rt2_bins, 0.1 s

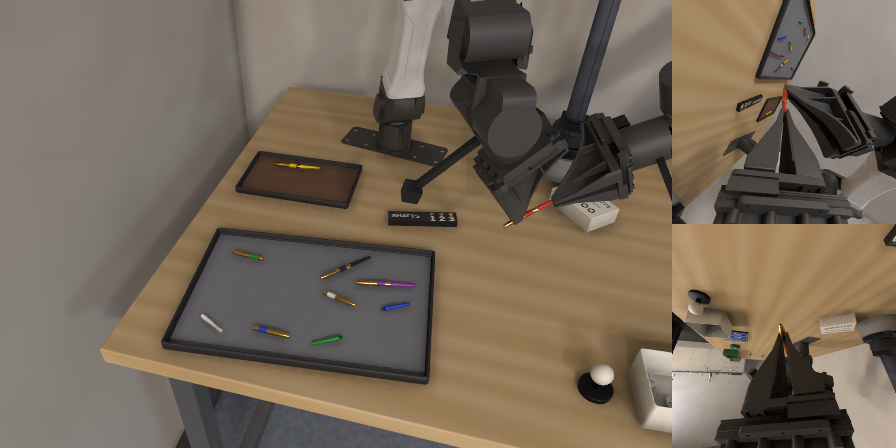R 333 -34 922, -26 53 -81, -80 -59 -14, 5. L 299 17 941, 38 -83 -42, 35 -29 89, 4. Camera 958 12 1398, -69 -33 -64, -43 90 0

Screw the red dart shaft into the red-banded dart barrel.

0 128 128 128 128 128 128 251 128 128 128 144 107 114 255
